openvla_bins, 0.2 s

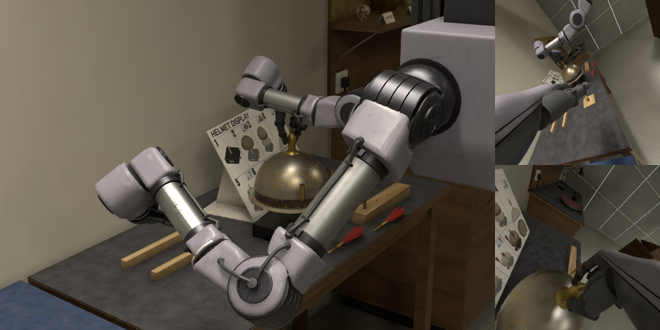R 119 -73 1992, 3 94 33, 84 -21 51, 12, tips 16 28 124, 22 65 126, 5 45 62, -12 43 55, -28 40 50. L -140 163 1418, 9 86 50, -38 49 -78, 42, tips 69 -88 86, 30 -140 101, 5 -149 106, -20 -141 101, -44 -119 89. Base. Camera 1674, -3 -94 -34

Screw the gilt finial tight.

128 128 128 125 60 104 32 128 127 128 128 129 128 128 128 128 128 128 128 128 128 128 128 128 128 128 128 128 110 128 128 128 128 128 128 128 128 128 128 128 128 128 128 128 128 128 128
